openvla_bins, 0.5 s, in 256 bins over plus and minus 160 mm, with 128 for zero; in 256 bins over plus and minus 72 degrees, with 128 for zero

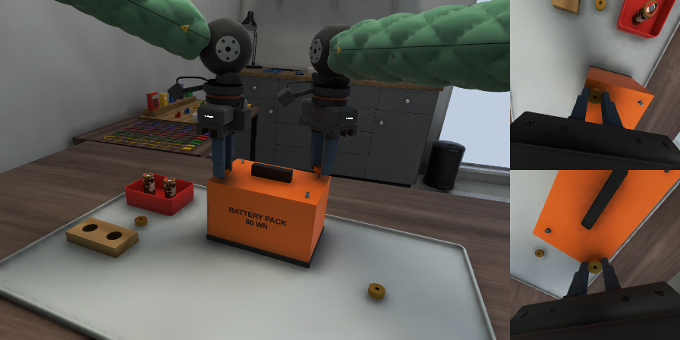R 128 -9 635, -4 92 38, -45 -36 82, 25. L -60 -5 608, -5 93 37, 34 -33 88, 23. Camera 389, 5 -92 -38

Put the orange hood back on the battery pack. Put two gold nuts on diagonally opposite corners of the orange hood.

128 128 128 128 128 128 32 128 128 126 128 128 128 33
